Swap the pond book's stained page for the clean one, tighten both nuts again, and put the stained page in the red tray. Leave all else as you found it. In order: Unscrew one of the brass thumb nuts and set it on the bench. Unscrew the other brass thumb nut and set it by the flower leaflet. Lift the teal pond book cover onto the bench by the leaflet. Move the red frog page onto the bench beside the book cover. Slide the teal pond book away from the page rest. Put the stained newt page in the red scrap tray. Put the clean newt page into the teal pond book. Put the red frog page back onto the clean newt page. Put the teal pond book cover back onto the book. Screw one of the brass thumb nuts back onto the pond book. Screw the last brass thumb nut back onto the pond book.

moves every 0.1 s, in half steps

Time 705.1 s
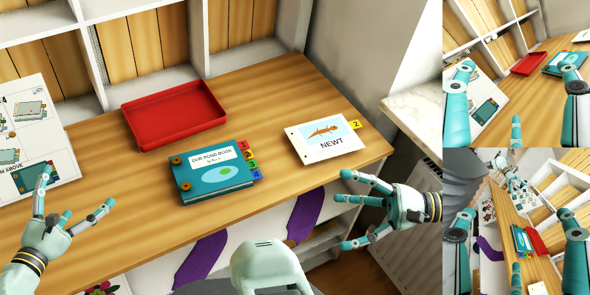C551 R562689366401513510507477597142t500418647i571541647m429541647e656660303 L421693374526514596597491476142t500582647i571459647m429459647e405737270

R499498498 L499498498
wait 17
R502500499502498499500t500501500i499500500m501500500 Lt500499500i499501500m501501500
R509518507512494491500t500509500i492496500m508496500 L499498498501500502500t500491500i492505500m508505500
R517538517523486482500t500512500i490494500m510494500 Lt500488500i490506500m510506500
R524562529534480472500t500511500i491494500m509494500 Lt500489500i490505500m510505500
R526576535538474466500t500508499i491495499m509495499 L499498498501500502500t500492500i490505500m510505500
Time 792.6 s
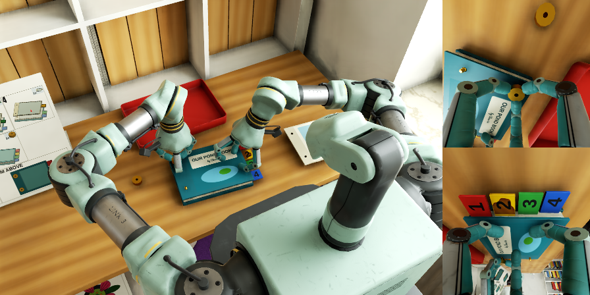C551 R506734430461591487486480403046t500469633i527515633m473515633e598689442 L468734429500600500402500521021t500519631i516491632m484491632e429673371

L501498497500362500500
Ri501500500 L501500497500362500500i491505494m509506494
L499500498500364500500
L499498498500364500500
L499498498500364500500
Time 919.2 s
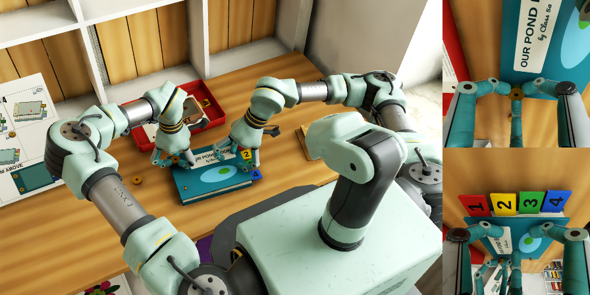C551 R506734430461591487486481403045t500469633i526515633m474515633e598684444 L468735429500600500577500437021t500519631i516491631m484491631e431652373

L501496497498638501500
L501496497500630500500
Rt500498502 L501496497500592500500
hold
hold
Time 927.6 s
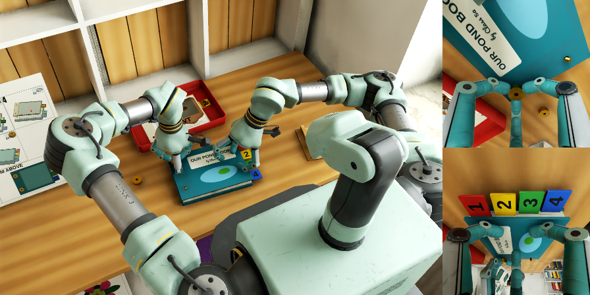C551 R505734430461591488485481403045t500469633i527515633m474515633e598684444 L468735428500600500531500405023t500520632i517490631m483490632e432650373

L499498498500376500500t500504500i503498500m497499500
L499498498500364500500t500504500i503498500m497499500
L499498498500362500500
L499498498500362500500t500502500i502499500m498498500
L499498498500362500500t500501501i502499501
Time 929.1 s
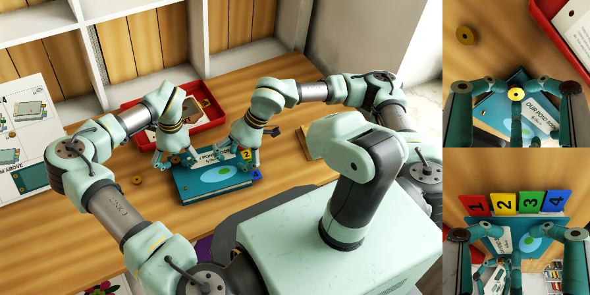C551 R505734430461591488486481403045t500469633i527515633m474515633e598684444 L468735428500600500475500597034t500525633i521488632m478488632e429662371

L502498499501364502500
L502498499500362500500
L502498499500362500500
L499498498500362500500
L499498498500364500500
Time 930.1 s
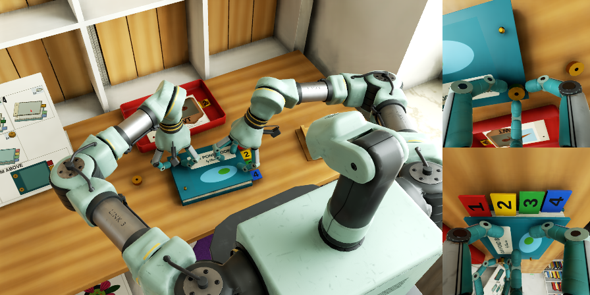C551 R505734430461591488486481403045t500469633i527516633m474515633e598684444 L468734429500600500427500431034t500525633i521488632m478488632e429675370

L499498498500370500500
L499498498500408500500
hold
hold
hold
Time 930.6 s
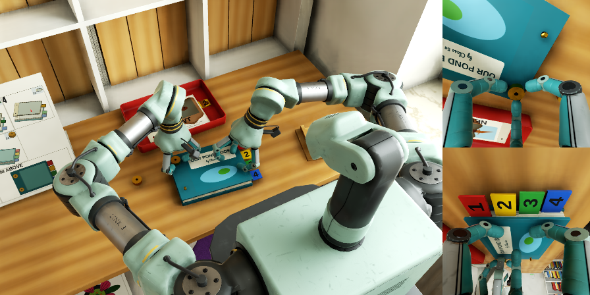C551 R505734430461591488486481403045t500469633i527516633m474515633e598684444 L468735428500600500470500405034t500525633i521488632m478488632e430680370

Ri504501502
Lt500495500i497502500m503502500
Lt500494500i496502500m504502500
L502498499500504500500i496502500
Lt500497500i497502500m504502500
L502498499501512502500t500497497i494504496m506503496
L500498500501550502500t500490492i485509488m515508489
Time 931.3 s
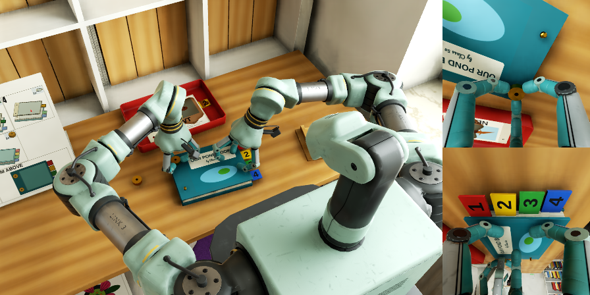C551 R505734430461591488486481403045t500469633i527516633m474515633e598684444 L468735428500600500468500405023t500520633i517490632m483490632e430679370

L500498500500594500500t500486489i481511483m519511484
L499496498500626500500t500487492i483510487m517509487
L499496498500634500500t500488492i484509488m516509488
L499496498500636500500t500487492i482510487m516510488
L502496499500636500500t500487491i481510485m517511486
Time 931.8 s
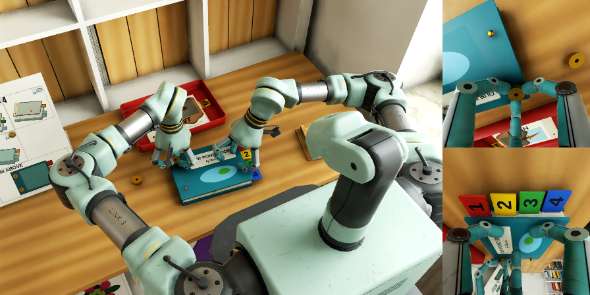C551 R505734430461591488485481403045t500469633i527516633m474515633e598684444 L468735428500600500408499461021t500519631i516491631m484490631e429673370

L499496498500638500500
L499496498500638500500t500488492i483509487m515510488
L499496498500638500500t500489493i484508488m514510489e501476504
Ri504500502 L500496500500638500500
L500496500500638500500t500490493i485508489m513509490
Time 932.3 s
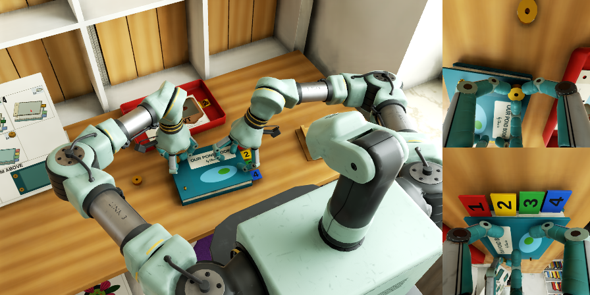C551 R505734430461591488486481403045t500469633i527516633m474515633e598684444 L468735428500600500419500559021t500519631i516491631m484490631e429667371

L500496500500638500500t500490494i485508490
Rt500497501i504500501 L500496500500636500500i486508490m512509491
L501496497500636500500
L501496497500638500500
L501496497500638500500
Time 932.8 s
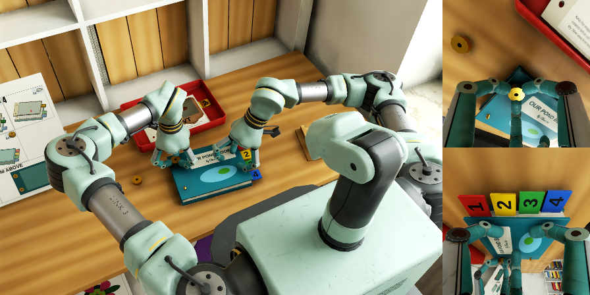C551 R505734430461591488485481403046t500469633i527516632m474515633e598684444 L468735429500600500499500600021t500519631i516491631m484491631e429661372

Ri504500502 L501496497500638500500t500491495i487507491m511508492
Rt500498502 L501496497500638500500
L501496497500638500500
L501496497500638500500
L501496497500638500500
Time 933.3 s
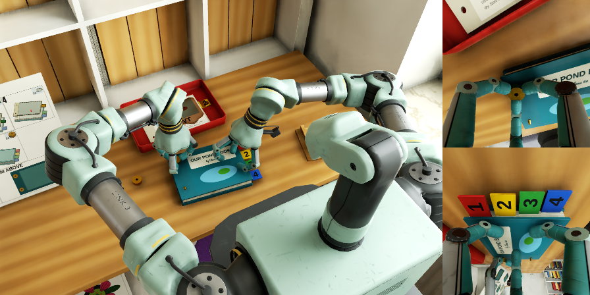C551 R505734430461591488485481403046t500469633i527515632m474515633e598684444 L468735428500600500591500542021t500519631i516491631m484491631e430656372

Rt500498502 L502496499500638500500
Rt500499502i504500503 L502496499501638502500
L501496497501636502500
L501496497500638500500
L501496497500638500500t500492495i488507492m510508492
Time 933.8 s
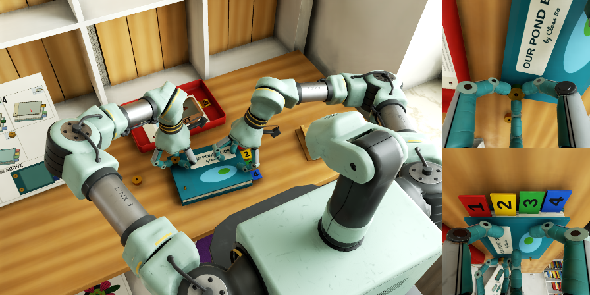C551 R505734430461591488485481403045t500469633i527516633m474515633e598684444 L468735429500600500588500453021t500519631i516491631m484491631e432652373

L499496498500638500500
Ri504500502 L501496497500630500500
L499496498500592500500
Rt500498501 Li489506492
hold
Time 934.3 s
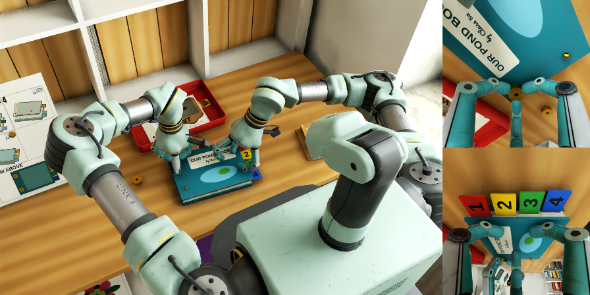C551 R505734430461591488485481403045t500470633i527516633m474515633e598684444 L468735428500600500515500401021t500519631i516491631m484491631e432649373

Lt500496497i493504495m506505495
hold
Lt500497498i495503497m504504497
Lt500498499i498501499m502501499
L501496497500490500500t500501500i500499500m500499500
L501498497500454500500t500502500i502499500m498498500
L501498497500412500500t500503500i503498500m497498500
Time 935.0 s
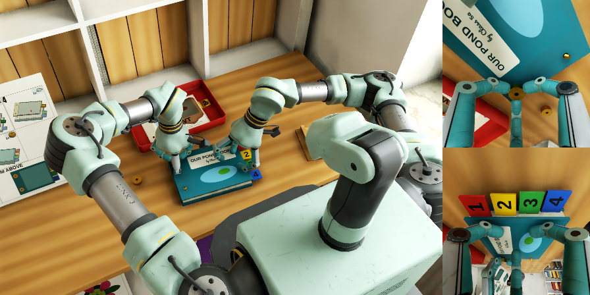C551 R505734430461591487486481403045t500469633i527516633m474515633e598684444 L468735428500600500522500403025t500521632i517490632m482490631e432649373

L499498498500380500500t500504500i503498500m497498500
L500498500500370500500t500503500
L500498500500368500500i502499500m498499500
L501498497500368500500m498499501
L501498497500368500500t500501501i502499501
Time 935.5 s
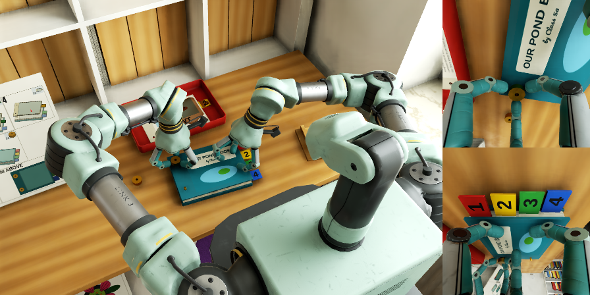C551 R505734430461591487486481403045t500469633i527516633m474515633e598684444 L468735429500600500592500461032t500525632i521488632m479488632e432652373

L499498498500368500500e496524500
L500498500500368500500
L499498498500368500500
L501498497500370500500
L501498497501370502500
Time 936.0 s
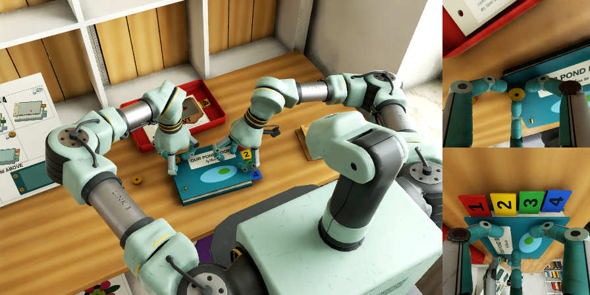C551 R505734430461591487486481403045t500469633i527516633m474515633e598684444 L468735429500600500583500555034t500526633i522488633m478488632e430656372

L502498499501368502500
L502498499500368500500
L499498498502368499500
L499498498502368499500
L499498498500368500500
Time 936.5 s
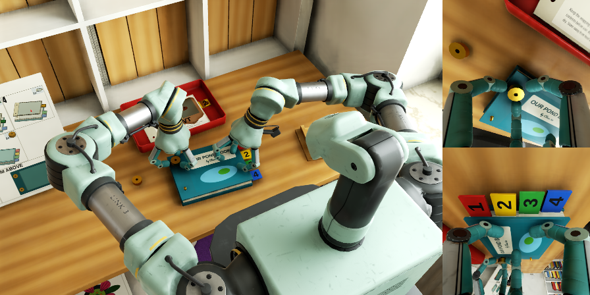C551 R505734430461591487486481403045t500469633i527516633m474515633e598684444 L468735428500600500499500600034t500526633i522488633m478488632e429661371

L502498499500368500500
Ri504499501 L501500497500368500500
L501498497500368500500e499534498
L501498497500370500500
L502498499500370500500
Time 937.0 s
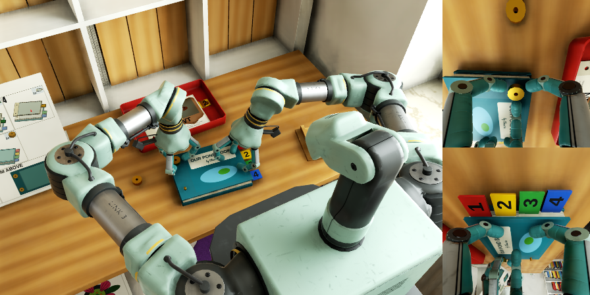C551 R505734430461591488485481403045t500469633i527516632m474515633e598684444 L468735428500600500416500554034t500526633i522488633m478488632e428667371

L500498500500370500500
L500498500500368500500
L500498500500368500500
L501498497500368500500
L501498497500368500500
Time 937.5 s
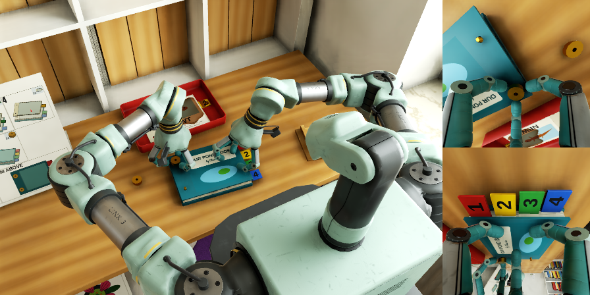C551 R505734430461591488485481403046t500469633i527515632m474515633e598684444 L468735429500600500409500459034t500526633i522488633m478488632e429673370

Ri503499502 L501498497500376500500
L501498497500412500500
hold
hold
L500498500
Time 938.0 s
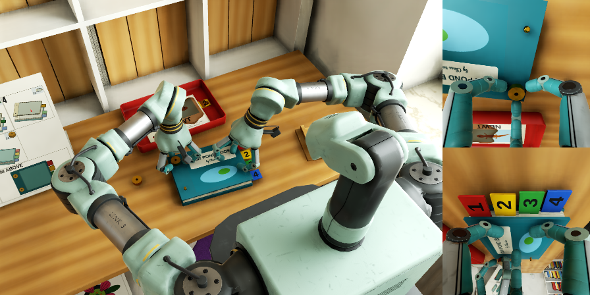C551 R505734430461591488485481403045t500469633i527515632m474515633e598684444 L468735428500600500447500415034t500526633i522488633m478488632e429677370

Ri503500502
hold
Rt500499502
hold
L501498497t500494500i496502500m504502500
L501498497500502500500
Ri503499502 L501498497500504500500i495503500m504502500
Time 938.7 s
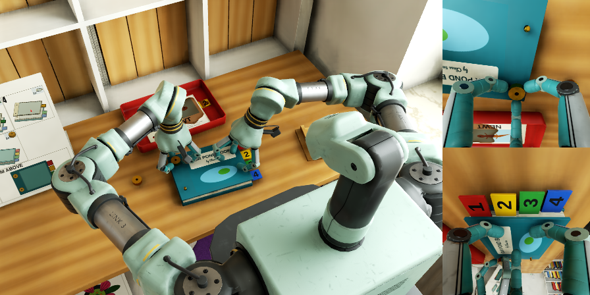C551 R505734430461591488485481403045t500470633i527516633m474515633e598684444 L468735429500600500446500416028t500521633i520489633m481489632e429677370

Lt500500499i497502498m502501499
L500498500500526500500t500493494i488507491m511506492
Rt500498501 L500498500500566500500t500484488i479512481m521512482
L500496500500604500500t500482488i477513480m523513480
L500496500502624499500t500485490i481512484m520511484
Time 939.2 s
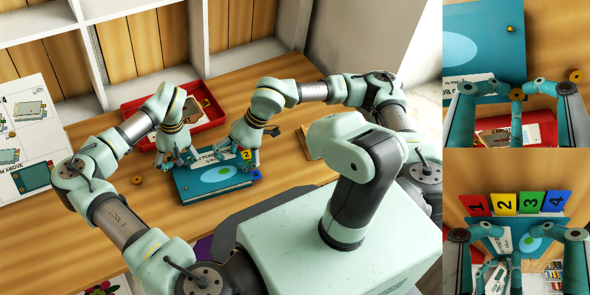C551 R505734430461591488486481403045t500469633i527516633m474515633e598684444 L468735428500600499422500437021t500519631i515490630m483491630e429675370

L500494500502628499500t500486491i482512485m520510485
L498496501500628500500t500485490i482513484m521510483
L500496500500628500500m522510483
L500496500500628500500t500486491i484513485m520509485
L500496500500628500500t500488492i486512487m519508486
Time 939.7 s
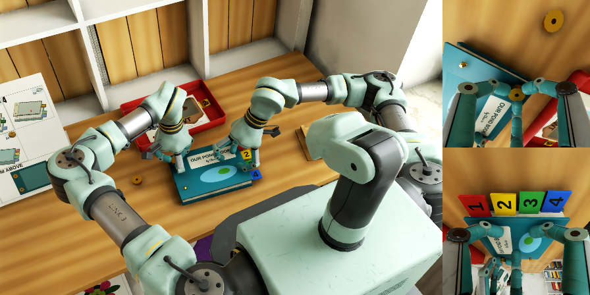C551 R505734430461591488485481403045t500469633i527515633m474515633e598684444 L468735428500600500404500528021t500519631i514490631m483492631e429668371

L499496498500628500500t500489493i487511489m518507488
L501496497500628500500i488511489m517507488
L501496497500628500500t500490494i488511490m516507489
L501496497500628500500i489510490m516506489
L501496497500628500500m515506490
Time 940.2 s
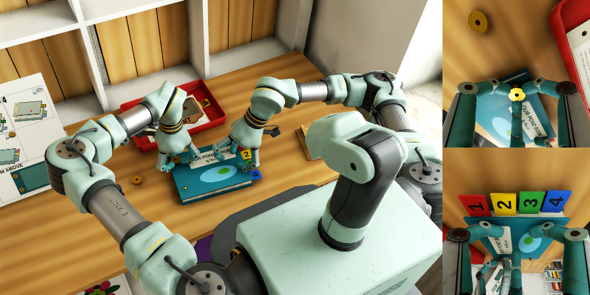C551 R505734430461591488485481403045t500469633i527515633m474515633e598684444 L468735429500600500468500595021t500519631i515490631m483492631e429662371

L501496497500628500500t500492495i491509492m513505491
L501496497500628500500t500493496i493508494m512504493
L502496499500628500500t500494497i494508495m510503494
L502496499500628500500i493508494m511503493
L501496497500628500500i493507494m510503494
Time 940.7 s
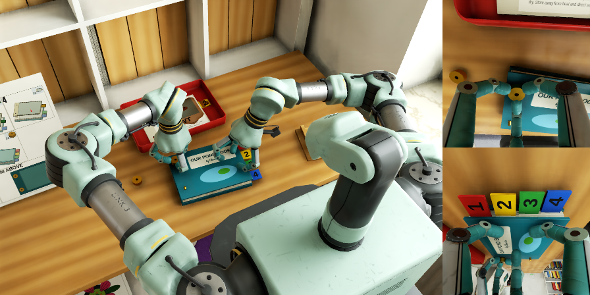C551 R505734430461591488485481403045t500469633i527515633m474515633e598684444 L468735429500600500559500580021t500519631i516491631m484491631e430657372

L501496497500628500500t500493496i492508494m511504494
Rt500499502 L501496497500628500500t500494496i493508494m510503494
Rt500499501i504500501 L501496497500628500500t500493496
L501496497500620500500t500492495i491509492m512504492
L501496497500606500500t500491495i489510491m513505491
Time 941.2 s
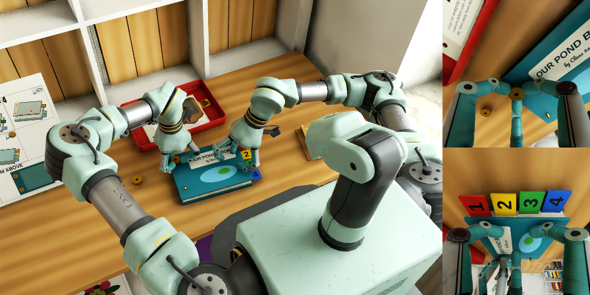C551 R505734430461591488485481403045t500469633i527516633m474515633e598684444 L468735429500600500600500507021t500519631i516491631m484492631e431654373

L501496497500594500500t500490494i489511490m514505490
Ri504499502 L501496497500586500500
L501496497500584500500
L501496497500584500500t500491494
L501496497500570500500
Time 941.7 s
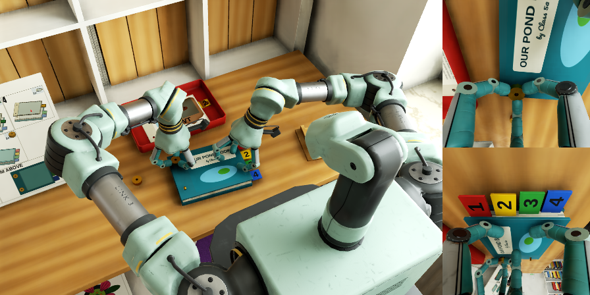C551 R505734430461591488485481403045t500469633i527516632m474515633e598684444 L468735429500600500578500437021t500519631i515489631m483493631e432651373

hold
L501496497501518502500i491514490m516503490
hold
hold
Rt500499502
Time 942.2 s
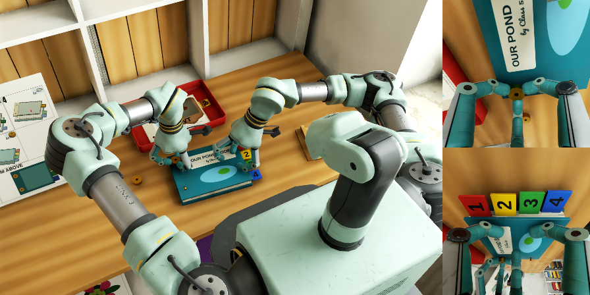C551 R505734430461591488485481403045t500469633i527516632m474515633e598684444 L468735429500600500565500424022t500519631i515489631m483493631e432651373

L501496497500512500500i491515490m517502490
L501496497500530500500
Ri504498502 L501496497500548500500
L501496497500556500500
L501496497500550500500i492516490m517501490
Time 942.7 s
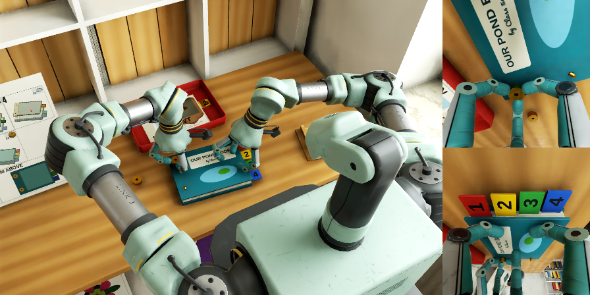C551 R505734430461591488485481403045t500470633i527516633m474515633e598684444 L468735429500600500547500412022t500519631i515489631m482493631e432650373

hold
L501496497500514500500
hold
Lt500491495i492517490m517499491
hold
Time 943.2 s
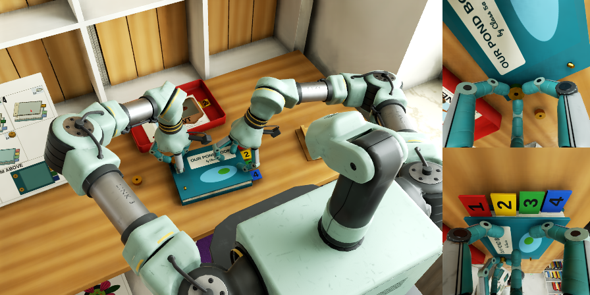C551 R505734430461591488485481403045t500470633i527516633m474515633e598684444 L468735429500600500535500406021t500519631i515488631m483493631e432650373

Rt500498501 L503496497500502500500t500496497i494508495m508501496
L503498497500504500500t500500499i499499500m499502500
Lt500502500i500497500m497502500
L501498497500506500500t500503500i501496500m497501500
L499496498500480500500t500504500i503497500m497500500
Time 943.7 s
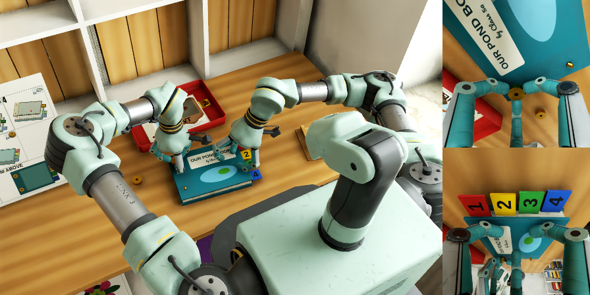C551 R505734430461591488485481403045t500469633i527515633m474515633e598684444 L468735429500600500533500405025t500521631i517488632m482491631e432650373

L499492498500436500500t500508500i507495500m493497500
L499486498500396500500t500508501i509497501m491494501
L499482498500378500500t500506501m493495501
L499478498500376500500t500503501m497496501
L497476497500376500500
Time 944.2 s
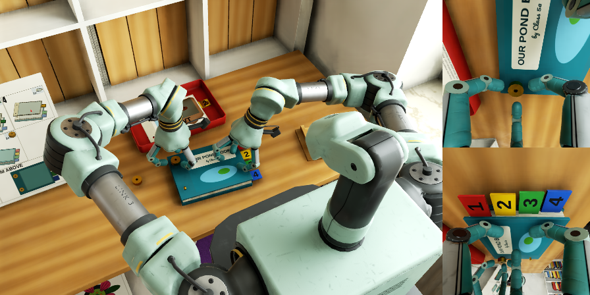C551 R505734430461591488485481403045t500469633i527515633m474515633e598684444 L468732428500600500584500446044t500530632i526484633m473486632e432650373

L492476495500378500500i501500500
Rt500499501 L484478491500378500500
L477484490500378500500e481514484
L472488487502378499500
L466494483500378500500
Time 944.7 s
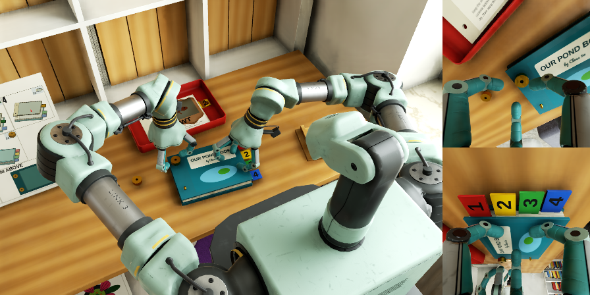C551 R505734430461591488485481403045t500469633i527515633m474515633e598684444 L465729427500600500596500526045t500531633i527484633m473485632e428651369

Ri505499502 L463496482500378500500
L463498482500378500500
L463498482500376500500
L463498482500378500500
L461498483500378500500
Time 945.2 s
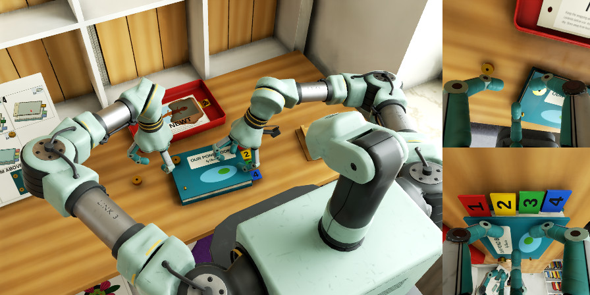C551 R505734430461591488485481403045t500469633i527515633m474515633e598684444 L456728424500600500528500596045t500531633i527484633m473485632e422654363

L463498482500378500500
Rt500500501 L461498483500378500500
L463498482500378500500
L463500482500378500500
L466502483498376501500
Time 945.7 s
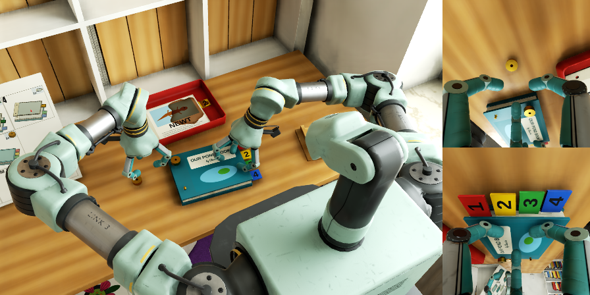C551 R505734430461591488485481403045t500469633i527515633m474515633e598684444 L447728420500600500441500580045t500531633i527484633m473485632e417658357

L466504485498378501500
L472510487498378501500
Ri505500502 L479516491500378500500
L489520494501378502500
L494520496500378500500
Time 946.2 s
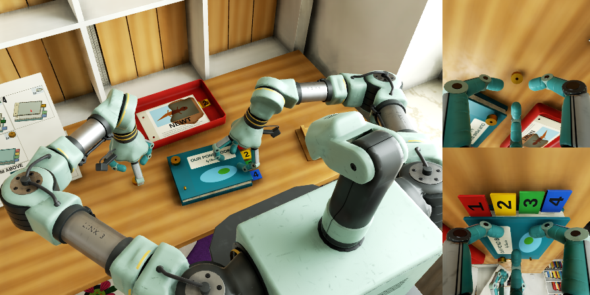C551 R505734430461591488485481403045t500469633i527515633m474515633e598684444 L441731418500600500400500501045t500531633i527484633m474485632e415664353

L499518498500378500500
L499516498500376500500
Rt500499501 L502514499501376502500
L502510499500378500500
L502508499500400500500
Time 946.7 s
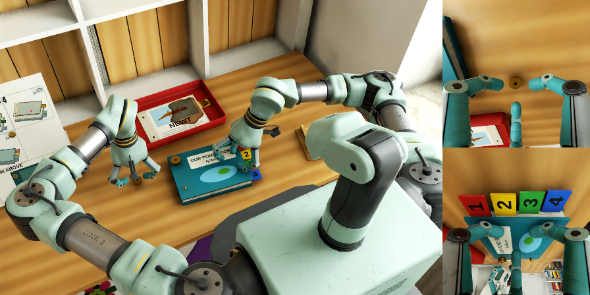C551 R505734430461591488485481403045t500470633i527516633m474515633e598684444 L441735417500600500439500421045t500531633i527484633m474485632e415672352

L501502497500440500500
Ri504499502
hold
L502498499500500500500
hold
L503502501500496500500t500497500i496503500m504502500
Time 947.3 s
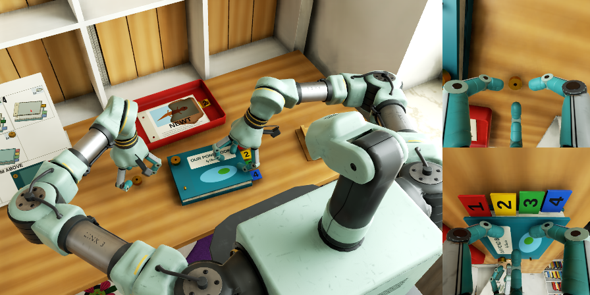C551 R505734430461591488485481403045t500469633i527515633m474515633e598684444 L441736417500600500462500407045t500531633i527484633m474485632e415674352

L501508502500490500500
L501518502502484499500t500497500m504502500
Rt500498501 L501528502502484499500t500496499i497502499m503502499
L503532501500488500500t500490496i489506494m511507494
L502532499t500497499i496502498m504503498
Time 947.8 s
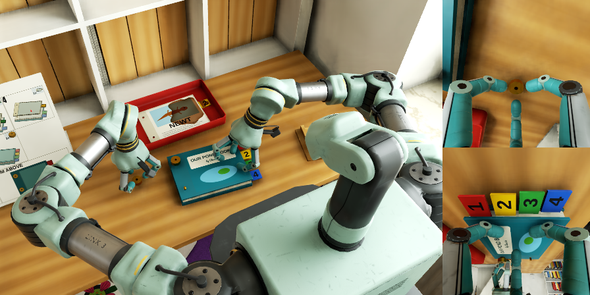C551 R505734430461591488485481403045t500469633i527515633m474515633e598684444 L441739418500600500470500405035t500526632i522488632m478487632e416678352

Ri504500502 L502522499t500493497i490506495m510506495
Lt500504503i505497504m494497504
Li506496504m493496504
Lt500505503i508495505m492495505
L500500500i504497502m496497502
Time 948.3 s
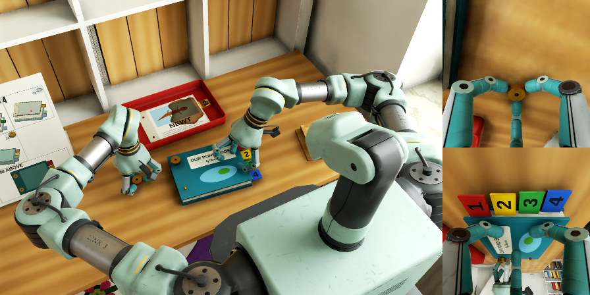C551 R505734430461591487485481403045t500469633i527515632m474515633e598684444 L441743418500600500472500404034t500525633i521488633m478488633e416679353

Lt500501500i501499500m500499500
Rt500499501 Lt500493499i495503499m505503499
L502498499500498500500
L501498497500496500500t500495500i495503500m505503500
L501498497500494500500t500501500i499501500m501500500
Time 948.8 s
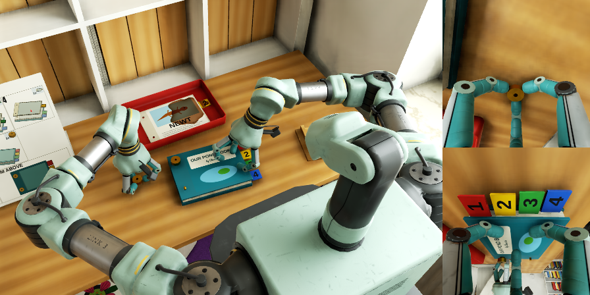C551 R505734430461591487485481403045t500469633i527515632m474515633e598684444 L441744418500600500473500404026t500520632i519489633m481489633e416679353

L501488497501500502500t500495496i491505494m509505494
L502472499501512502500t500486490i480511484m520511484
L500450500502520499500t500481486i475514476m525515476
L502434499500524500500t500483489i478513481m523513481
L513428495500522500500t500485490i479512484m521512484
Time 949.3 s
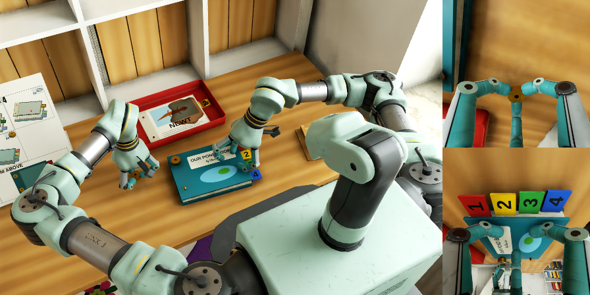C551 R505734430461591487485481403045t500469633i527515632m474515633e598684444 L441737418500600500465500406019t500518630i515491629m484492629e415675352

L538432487500520500500i481511486m520510486
L563448480500518500500t500486491i482510488m519510487
L584470474500518500500t500487492i484510489m518509488
L593488470500520500500t500489493i485509490m516508489
Rt500500502i504501503 L597496469499520498500t500490494i487508491m514507491
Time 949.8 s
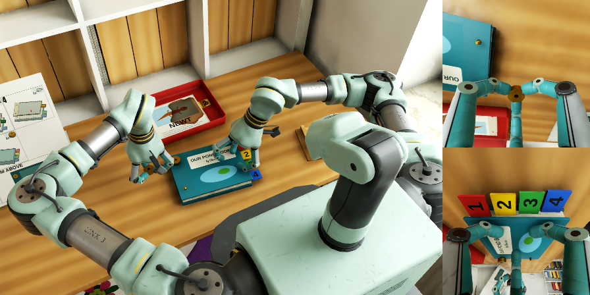C551 R505734430461591487485481403045t500469633i527515632m474515633e598684444 L454727414500600500452500412020t500518631i515491631m484491630e416670355

L595498469499520498500t500491495i488507492m513507492
L592498471500518500500t500492495i489507492m512506492
Rt500499501 L580498473500518500500t500493495i490506493m511506493
R502508495i505500502 L562498478500518500500t500493496i490506494
Rt500498501 L542498486497516499500m510505494
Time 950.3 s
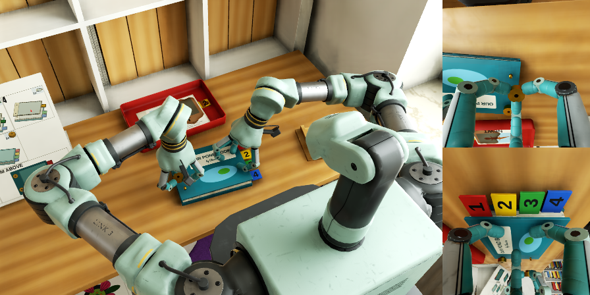C551 R505734430461591488485481403045t500470634i527516633m474515633e598684444 L473727408500600501440500420020t500519631i516491631m484491631e421671361

L520498492t500492495m510506493
Rt500498501 Li489506493
Rt500498501
Ri505500502
hold
